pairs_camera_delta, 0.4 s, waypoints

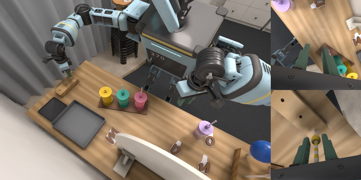R -435 -110 899, -5 54 84, -45 -77 46, 27. L 194 46 542, -3 55 84, -97 19 -16, 28. Base. Camera 814, 4 -54 -84

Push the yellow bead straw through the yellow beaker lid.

R: position x=+0 y=+0 z=+0 rotation rx=+0.3 ry=+0.4 rz=-0.2 grip=-12 | L: position x=+0 y=+0 z=+0
